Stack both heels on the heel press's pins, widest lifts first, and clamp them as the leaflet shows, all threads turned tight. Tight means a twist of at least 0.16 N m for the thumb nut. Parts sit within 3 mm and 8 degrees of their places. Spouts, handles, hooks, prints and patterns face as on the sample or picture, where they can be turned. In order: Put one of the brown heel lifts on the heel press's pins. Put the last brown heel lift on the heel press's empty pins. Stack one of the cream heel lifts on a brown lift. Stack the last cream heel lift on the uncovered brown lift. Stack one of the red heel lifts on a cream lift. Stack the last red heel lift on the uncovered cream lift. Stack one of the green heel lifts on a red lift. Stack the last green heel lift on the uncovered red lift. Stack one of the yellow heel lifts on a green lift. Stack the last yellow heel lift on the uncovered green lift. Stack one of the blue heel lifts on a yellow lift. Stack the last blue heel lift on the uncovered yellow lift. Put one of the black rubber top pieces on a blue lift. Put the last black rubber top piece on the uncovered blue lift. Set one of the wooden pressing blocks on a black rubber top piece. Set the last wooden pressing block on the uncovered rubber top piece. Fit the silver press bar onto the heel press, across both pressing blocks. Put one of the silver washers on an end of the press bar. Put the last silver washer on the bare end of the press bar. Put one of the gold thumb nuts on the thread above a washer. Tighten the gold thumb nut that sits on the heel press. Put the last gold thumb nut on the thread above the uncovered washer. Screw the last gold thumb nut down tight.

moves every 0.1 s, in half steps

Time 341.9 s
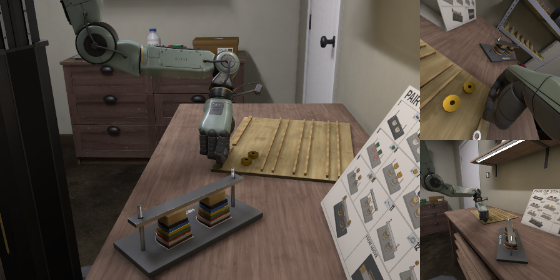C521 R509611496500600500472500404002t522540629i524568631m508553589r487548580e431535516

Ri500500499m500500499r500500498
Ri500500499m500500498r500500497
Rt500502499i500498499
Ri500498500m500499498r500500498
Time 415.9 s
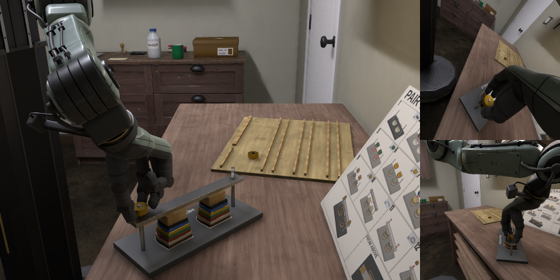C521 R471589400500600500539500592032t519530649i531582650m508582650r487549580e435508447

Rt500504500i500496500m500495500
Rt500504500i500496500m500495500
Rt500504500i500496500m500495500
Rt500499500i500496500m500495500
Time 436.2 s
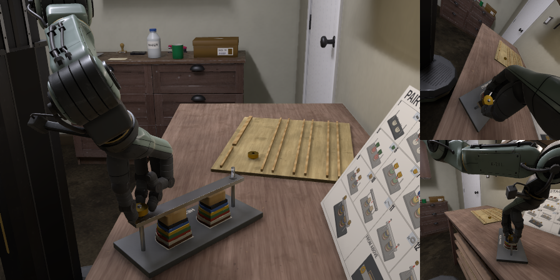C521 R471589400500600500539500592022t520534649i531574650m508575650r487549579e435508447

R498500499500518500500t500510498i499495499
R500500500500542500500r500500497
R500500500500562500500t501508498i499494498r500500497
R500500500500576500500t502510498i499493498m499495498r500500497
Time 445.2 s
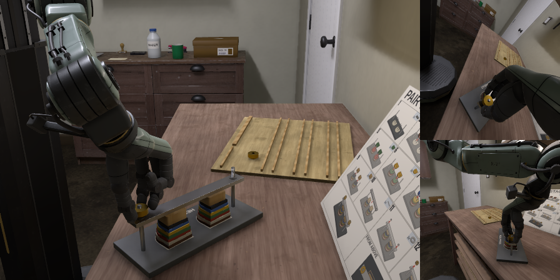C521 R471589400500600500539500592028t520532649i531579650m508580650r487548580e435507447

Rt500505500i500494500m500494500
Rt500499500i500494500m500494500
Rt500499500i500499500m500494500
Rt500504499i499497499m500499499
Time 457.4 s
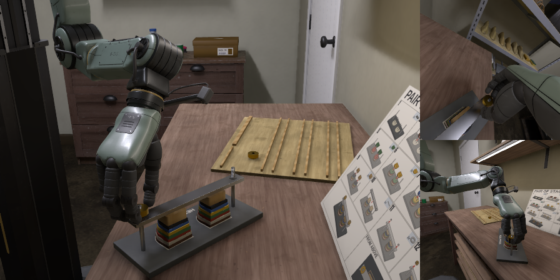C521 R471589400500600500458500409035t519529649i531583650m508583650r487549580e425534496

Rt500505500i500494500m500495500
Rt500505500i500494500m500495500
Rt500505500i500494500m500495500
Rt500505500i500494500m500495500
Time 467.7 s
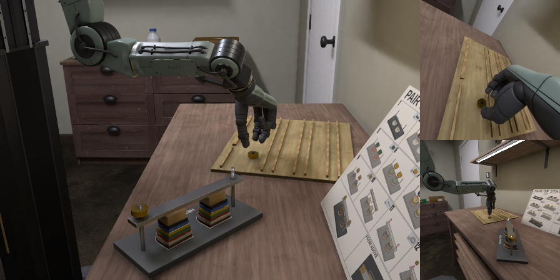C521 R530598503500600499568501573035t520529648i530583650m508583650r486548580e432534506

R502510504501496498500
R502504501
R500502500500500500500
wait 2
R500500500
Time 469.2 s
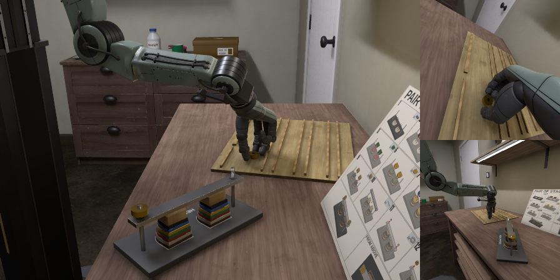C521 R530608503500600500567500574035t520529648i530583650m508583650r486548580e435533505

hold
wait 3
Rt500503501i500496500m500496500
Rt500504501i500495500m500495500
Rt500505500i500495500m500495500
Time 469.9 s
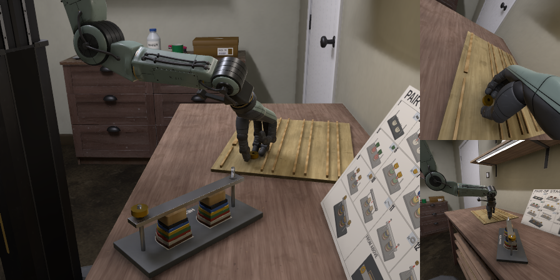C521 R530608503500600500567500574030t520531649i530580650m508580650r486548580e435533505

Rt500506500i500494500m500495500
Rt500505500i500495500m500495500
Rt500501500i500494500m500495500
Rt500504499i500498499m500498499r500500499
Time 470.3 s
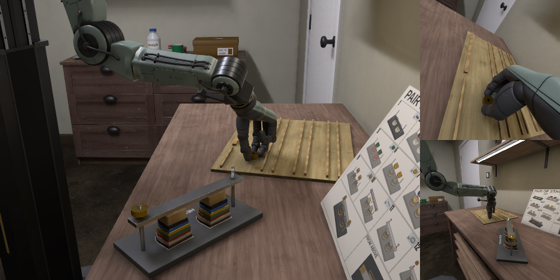C521 R530608503500600500567500574023t520534649i531576651m508576651r486548580e435533505

Rt501510497i500497498m500497498r500500497
Rt501515496i499496498m499496498r500500496
hold
Ri499493499m499493498r500500496
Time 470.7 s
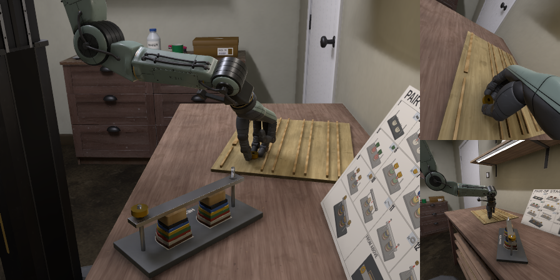C521 R530608503500600500567500574021t520536649i531576650m508576650r486548577e435533505

Ri499493498
Rm500493497r500500497
Ri499493498r500501497
hold
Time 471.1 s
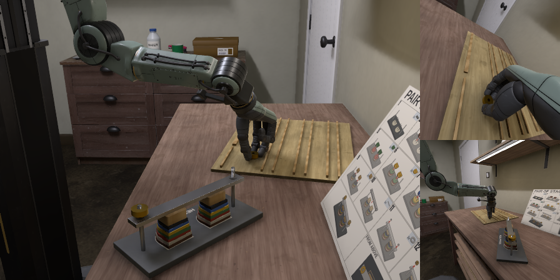C521 R530608503500600500567500574021t520535649i531576650m508576650r486549572e435533505

R500494500m500494498r500501497
R500482500
R498470496r500501497
R496462489500496500500
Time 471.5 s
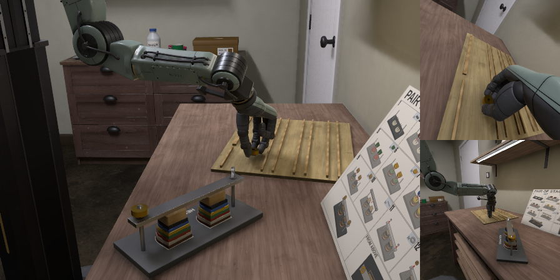C521 R531605503500600500567500574021t520536649i531576650m508576650r486550570e434534505

R492458472500492500500
R488456453500488500500r500502499
R483458435502486501500
R479458421502482501500
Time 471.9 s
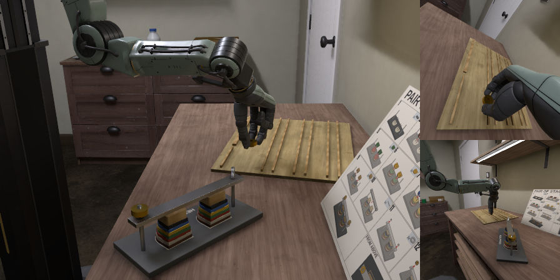C521 R528595493501600500560500580021t520536649i531576650m508576650r486552567e435533502

R477460411499478502500
R475464407499476502500
R473466407500478503500
R474468405500478503500
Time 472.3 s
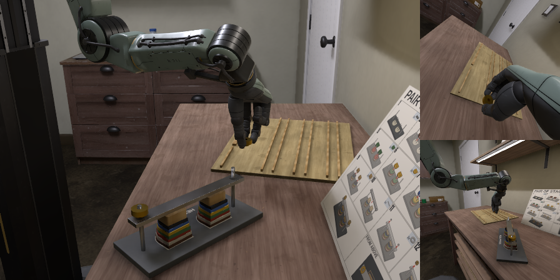C521 R522586473501600500546499589021t520536649i531576650m508576650r486552567e442529492

R474470405499476502500
R475472404499476502500
R475476407500478503500
R477480411499478502500
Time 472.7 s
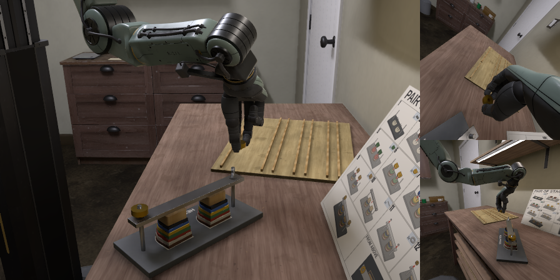C521 R517580452500600501530499595021t520536649i531576650m508576650r486552567e449522479

R479488423499480502500
R482498439499484502500
R487508457499490502500
R493512478
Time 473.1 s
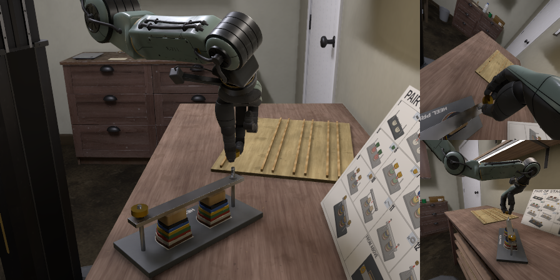C521 R513580438500600501518499598021t520536649i531576650m508576650r486552567e453515468

R498510490499498502500
R500508497
hold
R500500500
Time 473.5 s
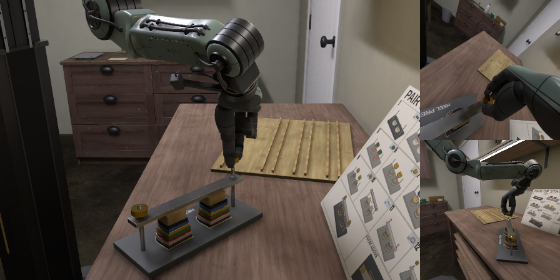C521 R512582437499600500517500599021t520536649i531576650m508576650r486552567e454514467

hold
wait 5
R501504498
R503508500
R503508500
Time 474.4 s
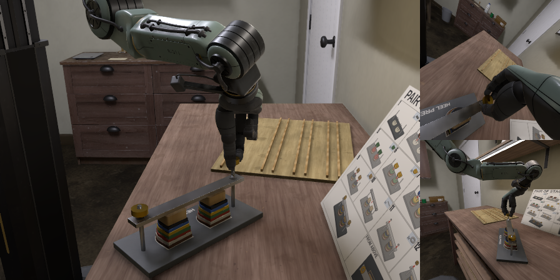C521 R513583437499600500517500599021t520536649i531576650m508576650r486552567e454514467

R500508500
R500506500
R500506500
R500506500
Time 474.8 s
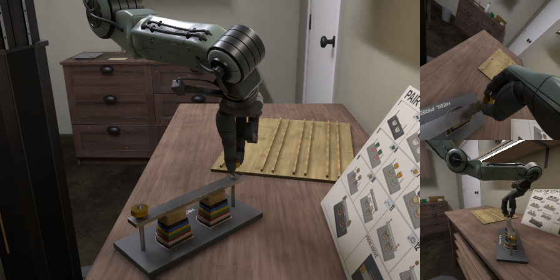C521 R513585436499600500517500599021t520536649i531576650m508576650r486552567e455513467

R499506502
hold
hold
hold
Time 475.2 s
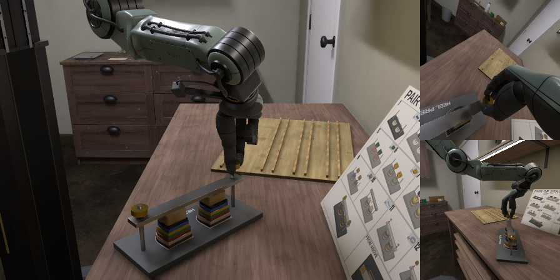C521 R513585437500600500517500599021t520535649i531575650m508576650r486552567e455514467

R500506500
R500512500
R500512500
R500510500
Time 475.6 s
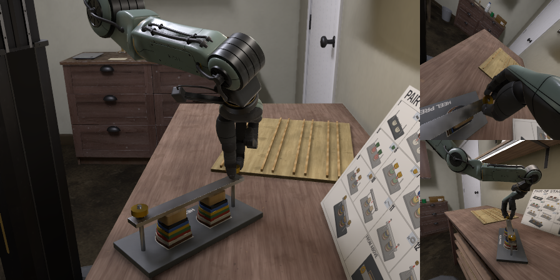C521 R513588437499600500517500599021t520536649i531575650m508576650r486552567e455513466

R500506500
hold
hold
R499502502500516500500
R499502502500534500500t502511497i499494498
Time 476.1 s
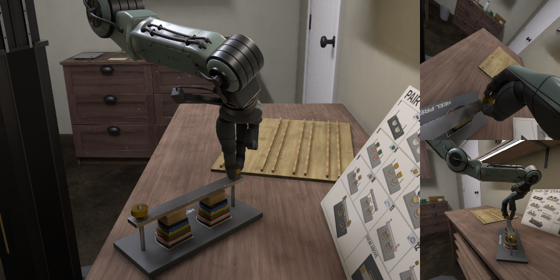C521 R513588436499600500522500598021t519535649i531575650m508576650r486552567e454514467

R498502499498558499500
R498502499498578499500
R500502500500586500500t501510498m500494498
R500502500500590500500
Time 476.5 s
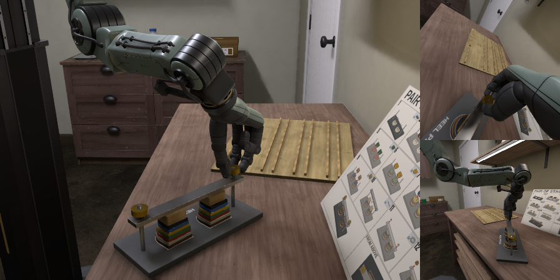C521 R513588437499600500569501573021t520535649i531575650m508576650r486552567e441524476

R498502499500588497500
R498502499498582499500
R500502500498580499500
R500502500498574499500
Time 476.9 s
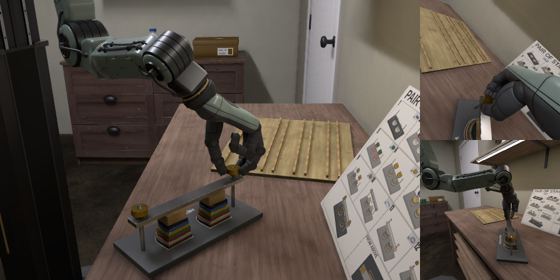C521 R513588437499600500597501524021t520535649i531575650m508576650r486552567e429533492

R498500499498566499500
R500502500498562499500
R500502500498560499500
R498500499498556499500
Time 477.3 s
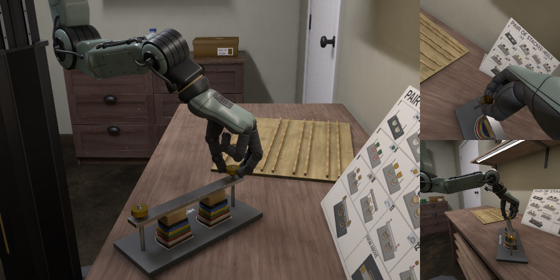C521 R513588437500600500595500469021t520535649i531575650m508576650r486552567e422535502

R500500497500554500500
R501502498500554500500
R500500500499552502500
R498500499499552502500
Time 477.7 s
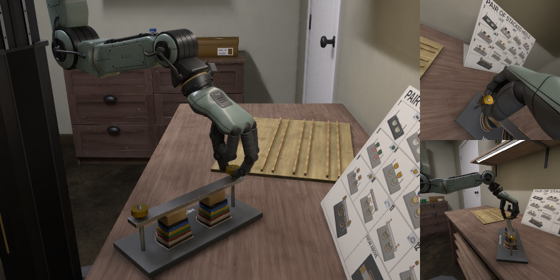C521 R513588437500600500574500433021t520535649i531575650m508575650r486552567e420536506

R498502499498554499500
R500500500498554499500t501511497i499495499m500495498
R500500500500556500500
R500502497502558501500
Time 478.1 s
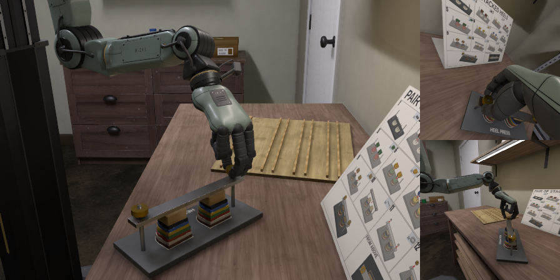C521 R513588437501600500540500408021t520535649i531575650m509575650r486552567e422536506

R500500497502560501500
R500500500500564500500
R500502500499570502500
R500500497502574501500
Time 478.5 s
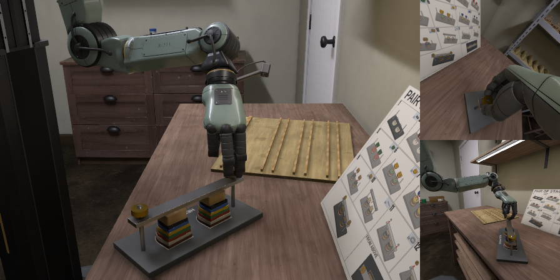C521 R513588437501600500491500400021t520534649i531575650m509575650r486552567e433534503

R500500497502578501500
R500502500502582501500
R500500500502584501500
R498500499502582501500
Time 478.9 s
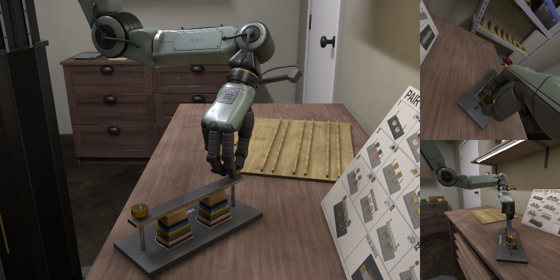C521 R513588437501600499434500425021t520534649i531574650m509575650r486552567e450527497

R500500497502578501500
R498500499502562501500
R498500499503542500500
R498500499503522500500
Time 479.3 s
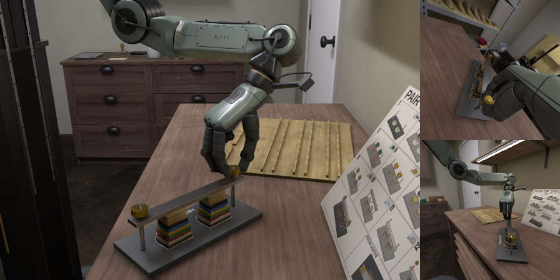C521 R513588437500600499407500463021t519534649i531574650m509575650r486552567e463518489

hold
hold
Rt503512497i499497499
Rt503509498i499498499m500497498
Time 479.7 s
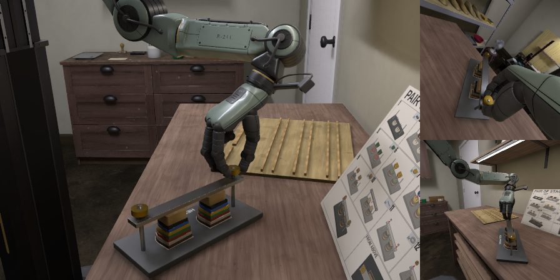C521 R513588437500600499406499466021t519534649i530574650m509575650r486552567e464518488

R500500500501496498500t501503500i500499500m500499500
R500502500501488498500t499500500i501500500m500501500
R500502500501472498500t499499500
R502502501500452500500i500501500m500501500
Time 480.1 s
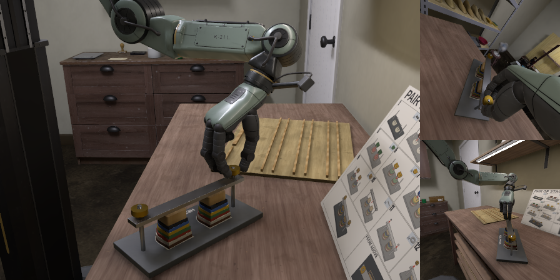C521 R513588437500600500410500456024t519532649i531575650m509576650r486552567e461520490

R499502502500434500500t500499500i499501500m500501500
R499500502500420500500t500497500i499503500m500503500
R502500501500416500500t500494500i499509500m500508500r500498503
R502500501498418499500t500496500i500509500r500497507
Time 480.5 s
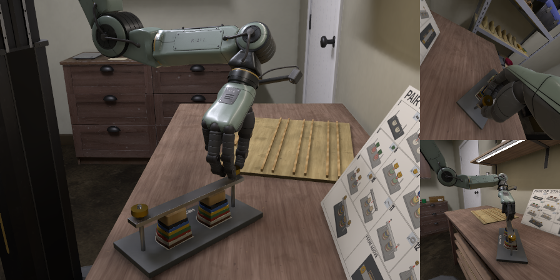C521 R513588437499600501448500414031t519529649i530579650m509580650r486552568e446529498

R500500500498418499500i500506500r500497508
R498500499498422499500i501501500r500498508
R500500500500428497500t501501500
R500502500500432497500r500500504
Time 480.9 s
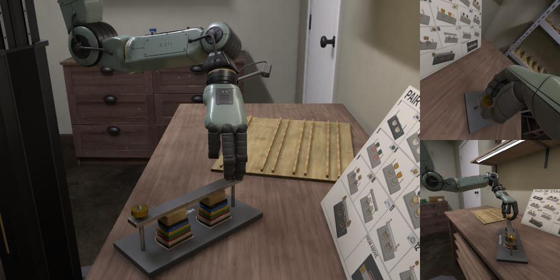C521 R513588437499600500506500400038t519527649i531584650m509585650r486548578e430534504

R500500500500436497500
R500500500500442497500
R500500500500444500500
R500502500500444500500
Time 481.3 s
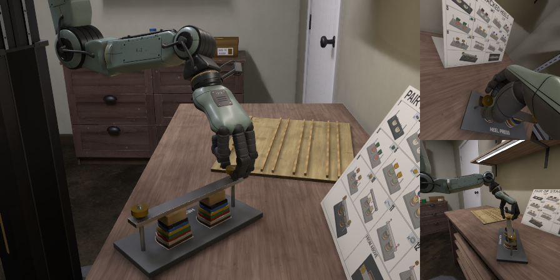C521 R513588437499600500550500414037t520528649i531584650m509585650r486548580e422536506

R501500498500446497500
R500500500501448498500
R500500500501448498500
R500500500501448498500
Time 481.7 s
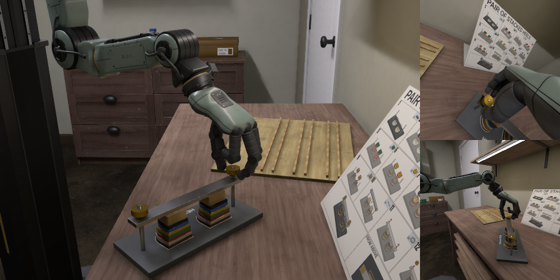C521 R513588437500600500581500441037t520528649i531584650m509585650r486548580e420536506

R498500499500446500500
R500500497500446500500
R501500498500446500500
R500500500500442500500
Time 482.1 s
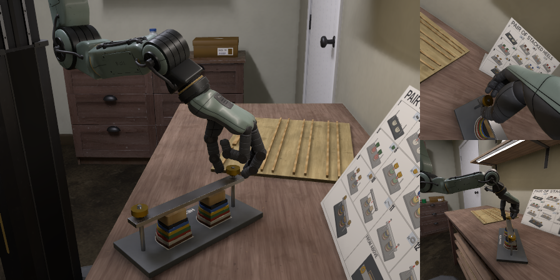C521 R513588437500600500597500474037t520528649i531584650m509585650r486548580e423535500

R500500500502436501500
R500500500502432501500
R498500499500428500500
R498500499502422501500
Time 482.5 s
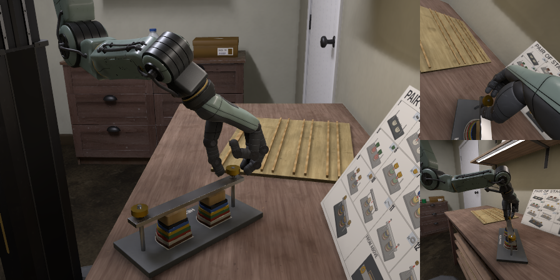C521 R513588437501600499595500531037t520528649i531584650m509585650r486548580e431532489

R500500500502418501500
R501500498502414501500
R500500500500412503500
R500498500500414503500
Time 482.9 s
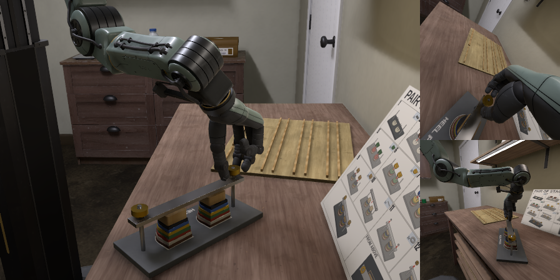C521 R513588437501600500556500583037t520528649i531584650m509585650r486548580e444522474

R500498500500414503500
R500498500500416503500
R499498502500432503500
R500500503499452502500
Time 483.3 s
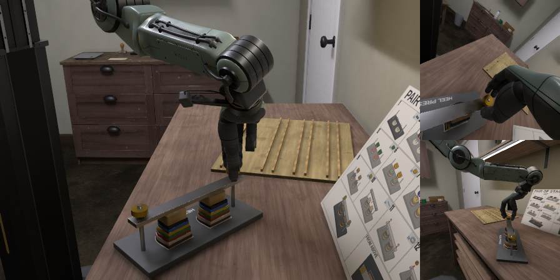C521 R513588437501600500499500600037t520528649i531584650m509585650r486548580e459509464

R500500503499474502500
hold
hold
hold
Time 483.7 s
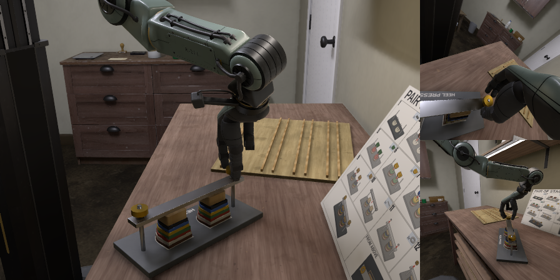C521 R513588437500600500488500599037t520528649i531584650m509585650r486548580e462507464

R500500500t500502500i500498500m499499500
Rt500505500i500495500m499495500
Rt500506500i500494500
Rt500505500i500494500m500495500
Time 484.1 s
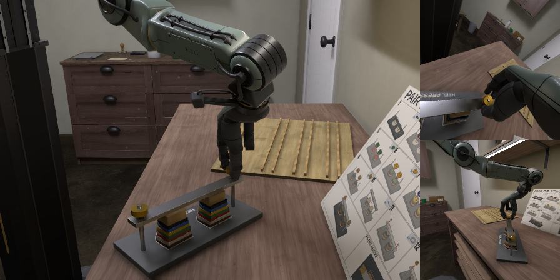C521 R513588437500600500488500599027t520533649i531579650m508580650r486548580e462507464

Rt500505500i500494500m500495500
Rt500500499i500494500m500495500
R500500500i500494500m500495500
Rt500503499i499498499m500499499
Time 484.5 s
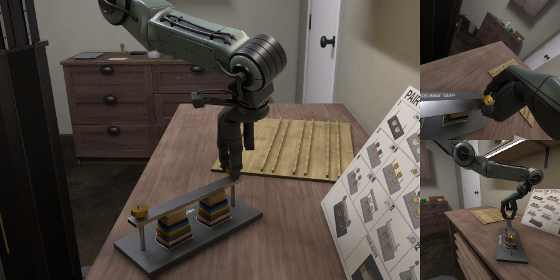C521 R513588437500600500488500599023t520533648i531574651m508576650r486548580e462507464

Rt500509499i499498499m500499499r500500499
Rt501514497i499497498m500497498r500500496
Rt501514497i499495498m500495498
R500500500500518500500i499494498r500500496
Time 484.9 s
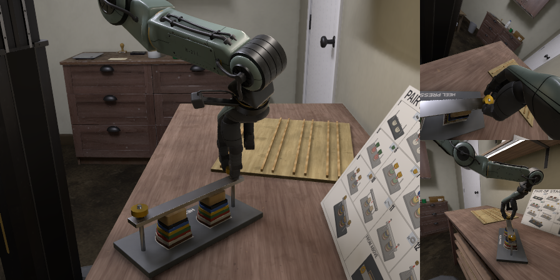C521 R513588436500600500490500600020t520536648i531575650m508576650r486549576e462507464

R502500501500542500500t501511497r500500497
R499500502500562500500i499493498r500500497
R499500502500576500500r500501497
R500500500501584498500r500501497
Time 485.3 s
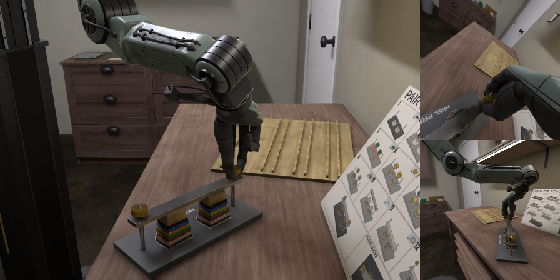C521 R513588437499600500540500592020t519536648i531574650m508576649r486549572e451516468

R502500501500588497500
R502500501498588499500r500501497
R500500500500584500500
R500500500498584499500
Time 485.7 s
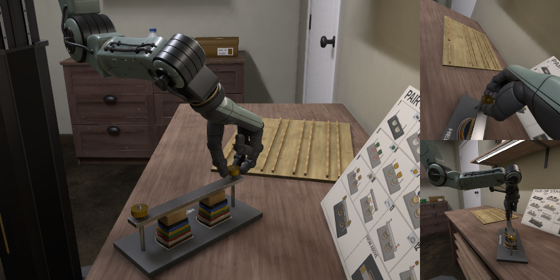C521 R513588437499600500588500547020t519536648i531574650m508576649r486550569e436528482

R500500500498580499500t502512497r500501498
R500498500498574499500
R500500500498568499500
R500500500498564499500
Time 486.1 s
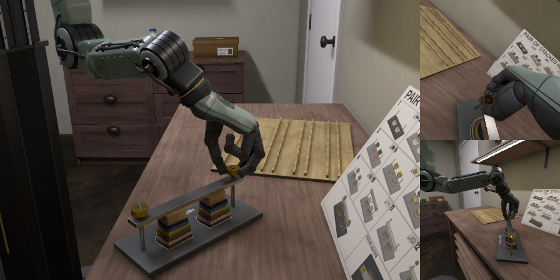C521 R513588437500600500600500493020t519536648i531574650m508576649r486551567e426534496

R501498498500560500500
R501498498500558500500
R500498500498556499500
R500498500498554499500
